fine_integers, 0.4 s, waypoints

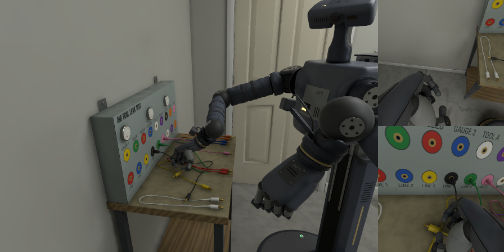R 622 -63 884, 33 29 -90, 66 -75 0, 11, tips 17 28 106, 17 66 108, 6 43 75, -10 40 66, -21 39 59. L 451 361 1039, -22 -39 -89, -94 -17 31, 11, tips 17 -28 106, 18 -65 108, 7 -43 75, -10 -40 66, -22 -39 60. Base. Camera 683 734 1369, -13 -93 -35, -99 15 -5
62155,-6326,88434,-27320,-10227,-6319,1113,1724,2839,10646,1735,6571,10791,605,4333,7456,-969,3999,6621,-2071,3891,5938,45137,36139,103946,21078,-16548,943,1083,1747,-2849,10641,1755,-6544,10769,671,-4320,7487,-998,-4015,6640,-2151,-3907,5962,0,0,0

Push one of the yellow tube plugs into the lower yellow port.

62713,-5936,86098,-27632,-10343,-5647,1122,1729,2841,10685,1709,6580,10792,573,4360,7439,-976,4004,6585,-2075,3954,5898,45136,36139,103949,21074,-16546,942,1108,1744,-2758,10678,1709,-6601,10736,671,-4322,7487,-1002,-4018,6691,-2131,-3910,5941,14,0,2
